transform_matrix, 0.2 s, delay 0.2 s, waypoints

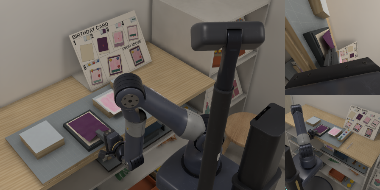R 452 205 60, 99 -6 -12, 12 -1 99, 1. Base. Camera -430 838 1152, 54 -55 -64, -71 -70 0
matrix: 0.064 0.117 0.991 0.452 0.998 -0.006 -0.064 0.205 -0.002 0.993 -0.117 0.060; gripper: 0.001
base: 0.000 0.000 0.000

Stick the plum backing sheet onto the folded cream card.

matrix: 0.065 0.128 0.990 0.453 0.998 -0.008 -0.064 0.206 0.000 0.992 -0.128 0.060; gripper: 0.013
